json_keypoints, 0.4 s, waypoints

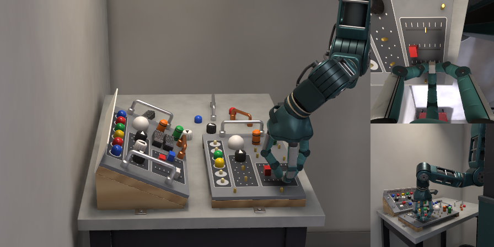R 157 272 910, 0 -1 -100, -99 10 0, 11, tips 0 -15 151, 13 7 151, -11 6 151. Base. Camera -84 1463 1546, 34 -85 -40, -93 -38 1
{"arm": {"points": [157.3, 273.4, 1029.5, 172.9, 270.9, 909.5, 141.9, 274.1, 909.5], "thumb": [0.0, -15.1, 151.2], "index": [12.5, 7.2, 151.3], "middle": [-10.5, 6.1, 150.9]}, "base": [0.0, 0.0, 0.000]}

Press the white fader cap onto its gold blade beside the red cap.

{"arm": {"points": [157.3, 272.8, 1028.2, 167.2, 271.7, 908.2, 147.3, 273.6, 908.2], "thumb": [1.0, -8.3, 147.6], "index": [5.2, -1.9, 147.0], "middle": [-9.7, 3.2, 150.4]}, "base": [-0.2, 0.0, 0.000]}
